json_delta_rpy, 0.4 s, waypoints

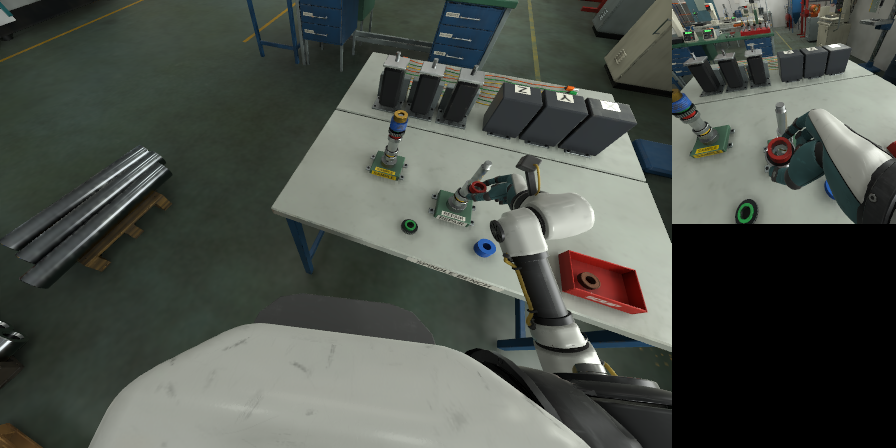R 481 -331 219, 44 47 -77, 73 -69 0, 29, tips 15 17 124, 16 76 125, 6 45 63, -10 43 56, -22 42 51. Base. Camera 57 2 693, 50 6 -86, 11 -99 0

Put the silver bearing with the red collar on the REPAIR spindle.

{"arm": {"position": {"x": 62.9, "y": -29.8, "z": 59.5}, "rotation": {"roll": 0.0, "pitch": 0.1, "yaw": 6.2}, "grip": 0.14, "thumb": {"thumb_x": 3.8, "thumb_y": 25.0, "thumb_z": -6.0}, "index": {"index_x": 1.8, "index_y": -24.8, "index_z": -6.2}, "middle": {"middle_x": 0.0, "middle_y": 0.0, "middle_z": -0.1}, "ring": {"ring_x": -0.1, "ring_y": 0.2, "ring_z": -0.1}, "little": {"little_x": 0.4, "little_y": 0.0, "little_z": -0.1}}, "base": {"forward": 0.1, "left": 0.1, "turn_left": 0.0}}
